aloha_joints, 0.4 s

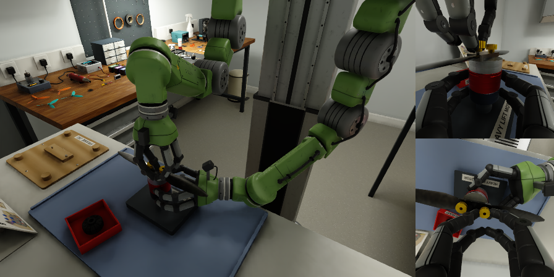R joints -10 -10 50 79 116 153 23, 487 -126 161, 8 2 -100, -23 97 0, 14, tips 18 -15 147, 18 15 146, -18 6 143, -18 -6 143. L joints -27 2 -12 80 130 -44 -23, 466 -146 85, 51 -86 0, -86 -51 0, 49, tips 18 32 146, 18 -33 146, -18 -34 146, -18 33 146. Torso joints 829. Base. Camera 784 212 549, -69 -46 -56, -56 83 0
[-0.465, 0.032, -0.204, 1.391, 2.263, -0.763, -0.400, 0.39, 0.018, 0.032, 0.146, 0.018, -0.033, 0.146, -0.018, -0.034, 0.146, -0.018, 0.033, 0.146, -0.174, -0.173, 0.880, 1.374, 2.024, 2.666, 0.395, 0.11, 0.018, -0.015, 0.147, 0.018, 0.015, 0.146, -0.018, 0.006, 0.143, -0.018, -0.006, 0.143, 0.829, 0.000, 0.000, 0.000]

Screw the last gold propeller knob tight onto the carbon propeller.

[-0.463, 0.040, -0.210, 1.372, 2.283, -0.774, -0.417, 0.27, 0.018, -0.001, 0.133, 0.018, 0.014, 0.124, -0.018, 0.014, 0.124, -0.018, -0.014, 0.125, -0.177, -0.181, 0.887, 1.358, 1.957, 2.677, 1.089, 0.00, 0.018, 0.000, 0.140, 0.018, -0.006, 0.137, -0.018, -0.004, 0.138, -0.018, 0.004, 0.138, 0.834, 0.000, 0.000, 0.000]
